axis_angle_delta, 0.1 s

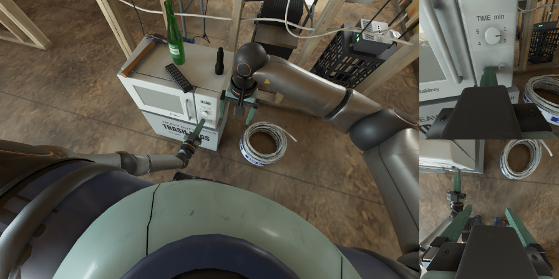R 410 25 603, 0 0 -100, 0 -100 0, 80. L 485 176 379, 99 -10 -5, -10 -99 -1, 0. Camera 98 18 1077, 40 12 -91, 30 -95 0

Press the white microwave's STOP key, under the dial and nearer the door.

right position: 0.0 0.0 0.0
left position: 0.5 0.0 0.0; rotation: -0.15 0.14 0.98 0.4; gripper: 0.0
